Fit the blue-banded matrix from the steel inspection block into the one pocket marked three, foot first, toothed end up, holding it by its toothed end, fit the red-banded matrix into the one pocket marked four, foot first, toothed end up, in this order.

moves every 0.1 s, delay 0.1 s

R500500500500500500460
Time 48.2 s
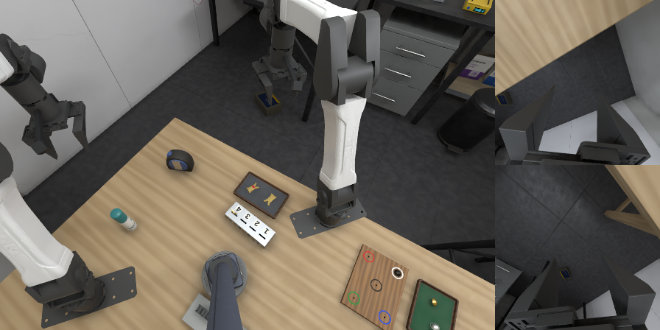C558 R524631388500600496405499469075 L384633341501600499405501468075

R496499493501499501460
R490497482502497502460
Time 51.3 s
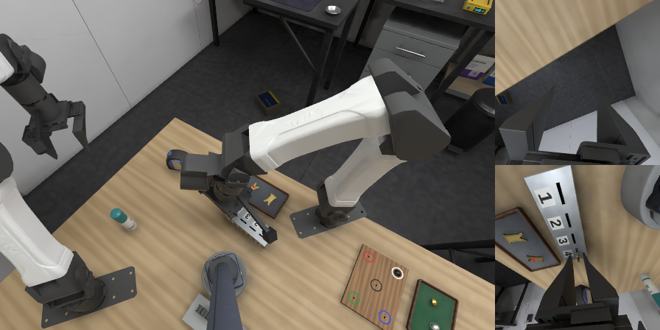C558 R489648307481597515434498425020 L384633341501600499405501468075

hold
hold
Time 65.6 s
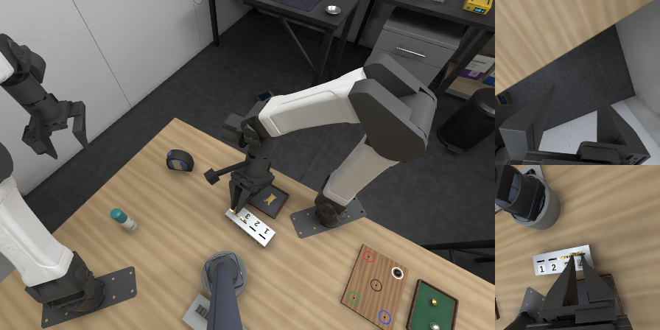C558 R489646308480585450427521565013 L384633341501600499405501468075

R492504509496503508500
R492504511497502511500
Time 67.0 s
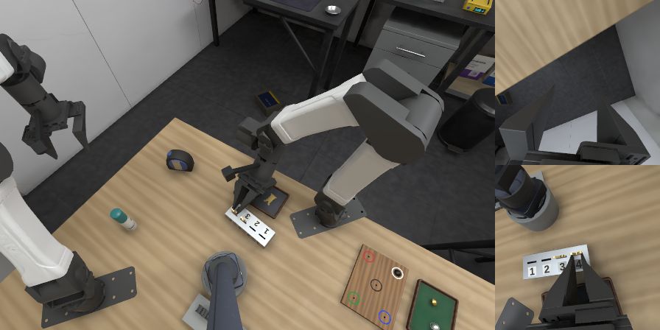C558 R490649309462576448425508566013 L384633341501600499405501468075

R501503504501500498512
R499500504500500500500
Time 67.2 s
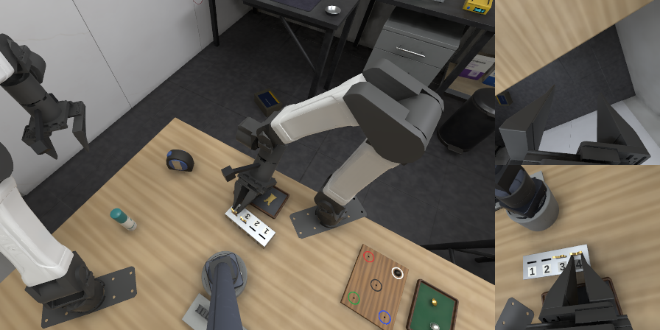C558 R490649309462576448425508566015 L384633341501600499405501468075

R498499504
R498499504500500500500
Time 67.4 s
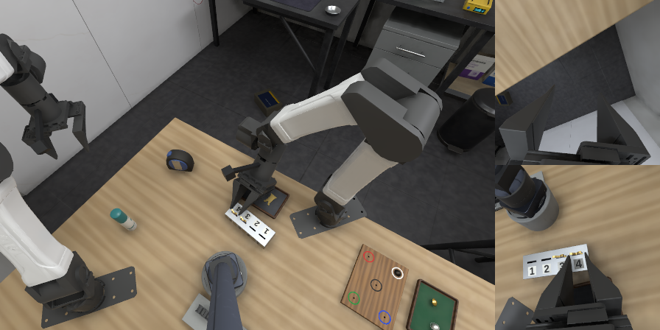C558 R490649309462576447425508566025 L384633341501600499405501468075

hold
hold
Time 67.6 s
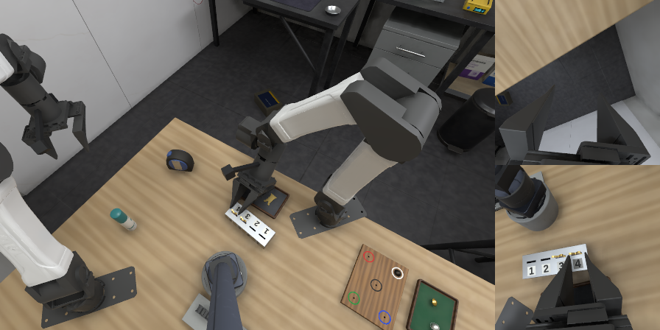C558 R489649309462576447425509566025 L384633341501600499405501468075

hold
hold
R499492504501500501500
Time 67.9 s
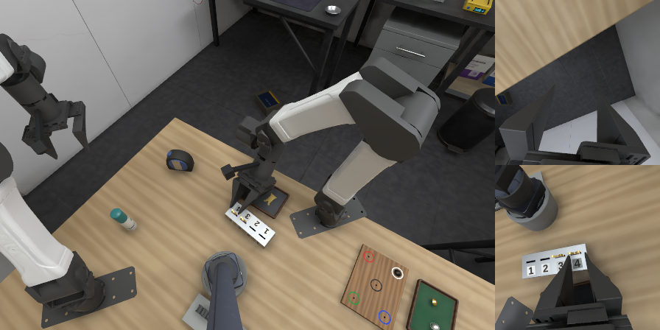C558 R489649309462576447425509566025 L384633341501600499405501468075

R498485506501500502500
R500477508503500501500
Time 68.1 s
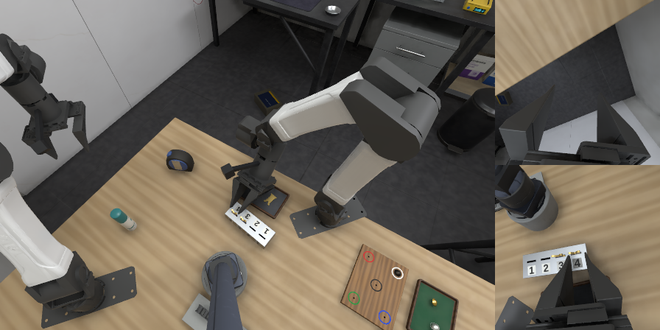C558 R489647310462576447425509566025 L384633341501600499405501468075

R502471509505500500500
R506463512507500497500
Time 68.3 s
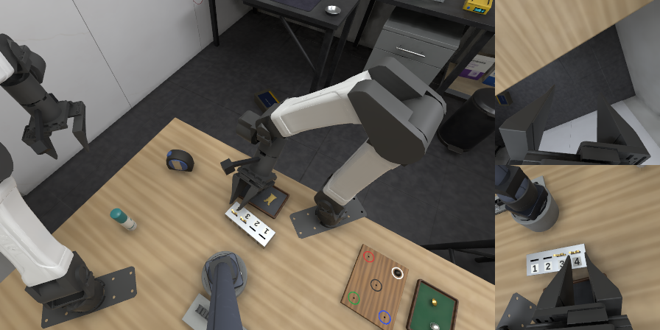C558 R490642311462577448425508566025 L384633341501600499405501468075

R510458515509500495500
R512456516511500493500
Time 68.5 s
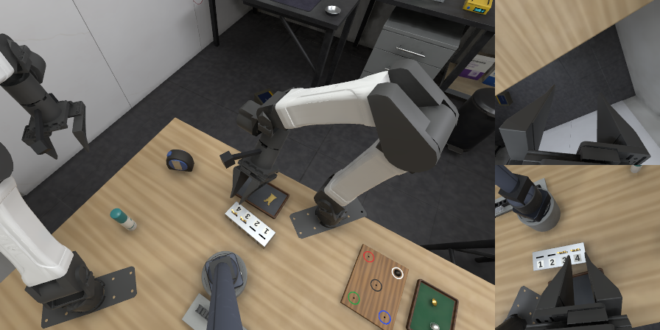C558 R491635314465580452426507567025 L384633341501600499405501468075

R512459515511500493500
R511466512510499494500
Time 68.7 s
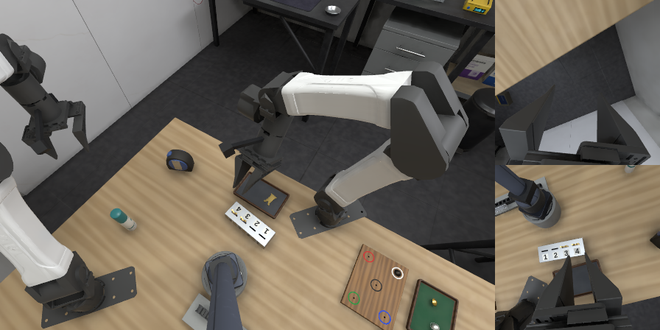C558 R493627316469585457426506567025 L384633341501600499405501468075

R509475510507499496500
R506485506505500497500
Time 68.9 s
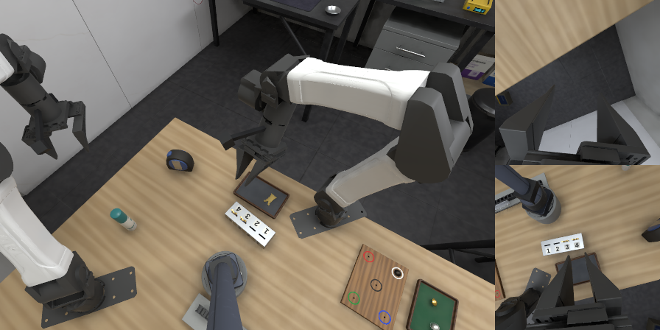C558 R495624318471587460426506567025 L384633341501600499405501468075

R503492504503500499500
hold
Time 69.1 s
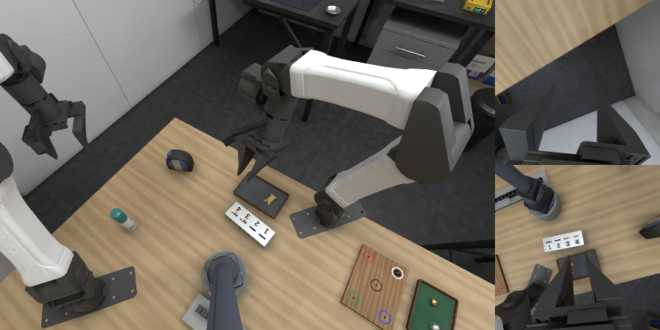C558 R496622319473588462426506567025 L384633341501600499405501468075

hold
hold
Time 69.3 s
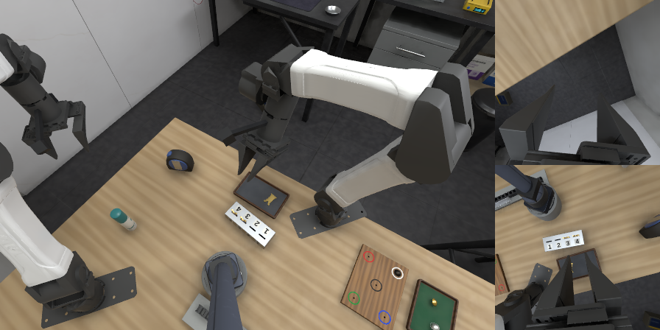C558 R496622319473588462426506567025 L384633341501600499405501468075

hold
hold
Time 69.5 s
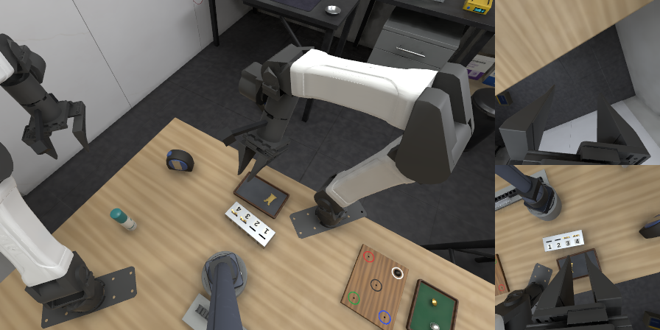C558 R496622319473588462426506567025 L384633341501600499405501468075

hold
hold
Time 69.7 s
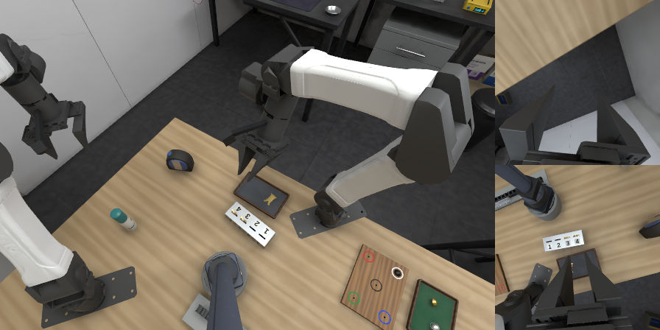C558 R496622319473588462426506567025 L384633341501600499405501468075

hold
hold
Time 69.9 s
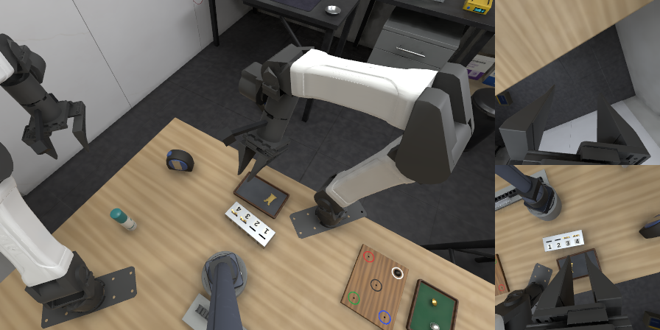C558 R496622319473588462426506567025 L384633341501600499405501468075

done
